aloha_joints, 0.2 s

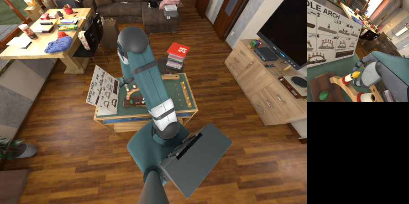R joints 6 35 121 -13 0, 575 -42 1000, 0 0 -100, 99 -11 0, 8, tips 6 30 124, 25 61 125, 7 45 69. Torso joints 775. Base. Camera -9 131 1709, 38 -31 -87, -63 -77 0
[0.112, 0.602, 2.117, -0.224, 0.002, 0.08, 0.006, 0.030, 0.124, 0.025, 0.061, 0.125, 0.007, 0.045, 0.069, 0.775, 0.000, 0.000, 0.000]

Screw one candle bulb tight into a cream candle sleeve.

[0.112, 0.602, 2.117, -0.224, 0.002, 0.00, 0.005, 0.039, 0.123, 0.026, 0.053, 0.124, 0.007, 0.045, 0.068, 0.775, 0.000, 0.000, 0.000]
